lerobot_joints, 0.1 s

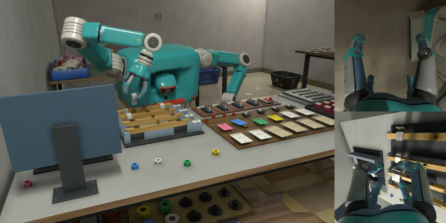R joints 127 69 -101 118 113 -105 31, 379 -306 960, -8 -46 -88, 82 48 -33, 41, tips 0 -27 123, 28 0 123, 0 28 123, -27 0 123. L joints -6 84 -51 134 -147 55 8, 147 399 545, 0 0 -100, 55 -83 0, 126, tips 0 73 123, 73 0 123, 0 -73 123, -73 0 123. Torso joints 284. Base. Camera 1358 -677 1241, -83 45 -33, 49 87 -4
{"right_j1.pos": 127.3, "right_j2.pos": 69.4, "right_j3.pos": -101.5, "right_j4.pos": 117.7, "right_j5.pos": 113.0, "right_j6.pos": -105.0, "right_j7.pos": 31.5, "right_grip.pos": 33, "right_thumb_x.pos": 0.0, "right_thumb_y.pos": -27.0, "right_thumb_z.pos": 123.1, "right_index_x.pos": 28.1, "right_index_y.pos": 0.0, "right_index_z.pos": 123.3, "right_middle_x.pos": 0.0, "right_middle_y.pos": 27.8, "right_middle_z.pos": 123.3, "right_ring_x.pos": -26.8, "right_ring_y.pos": 0.0, "right_ring_z.pos": 123.3, "left_j1.pos": -6.5, "left_j2.pos": 84.0, "left_j3.pos": -51.3, "left_j4.pos": 134.1, "left_j5.pos": -147.5, "left_j6.pos": 55.0, "left_j7.pos": 7.7, "left_grip.pos": 100, "left_thumb_x.pos": 0.0, "left_thumb_y.pos": 72.7, "left_thumb_z.pos": 123.1, "left_index_x.pos": 72.8, "left_index_y.pos": 0.0, "left_index_z.pos": 123.1, "left_middle_x.pos": 0.0, "left_middle_y.pos": -72.8, "left_middle_z.pos": 123.1, "left_ring_x.pos": -72.8, "left_ring_y.pos": 0.0, "left_ring_z.pos": 123.1, "t1.pos": 284.1, "forward.pos": 0.0, "left.pos": 0.0, "turn_left.pos": 0.0}

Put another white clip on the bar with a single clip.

{"right_j1.pos": 127.5, "right_j2.pos": 58.5, "right_j3.pos": -99.5, "right_j4.pos": 112.5, "right_j5.pos": 117.2, "right_j6.pos": -103.2, "right_j7.pos": 37.1, "right_grip.pos": 31, "right_thumb_x.pos": 0.0, "right_thumb_y.pos": -27.0, "right_thumb_z.pos": 123.5, "right_index_x.pos": 24.2, "right_index_y.pos": 0.0, "right_index_z.pos": 122.3, "right_middle_x.pos": 0.0, "right_middle_y.pos": 24.8, "right_middle_z.pos": 122.3, "right_ring_x.pos": -27.1, "right_ring_y.pos": 0.0, "right_ring_z.pos": 123.4, "left_j1.pos": -6.5, "left_j2.pos": 83.9, "left_j3.pos": -51.3, "left_j4.pos": 134.0, "left_j5.pos": -147.5, "left_j6.pos": 55.0, "left_j7.pos": 7.6, "left_grip.pos": 100, "left_thumb_x.pos": 0.0, "left_thumb_y.pos": 72.7, "left_thumb_z.pos": 123.1, "left_index_x.pos": 72.8, "left_index_y.pos": 0.0, "left_index_z.pos": 123.1, "left_middle_x.pos": 0.0, "left_middle_y.pos": -72.8, "left_middle_z.pos": 123.1, "left_ring_x.pos": -72.8, "left_ring_y.pos": 0.0, "left_ring_z.pos": 123.1, "t1.pos": 284.8, "forward.pos": 0.0, "left.pos": 0.0, "turn_left.pos": 0.0}
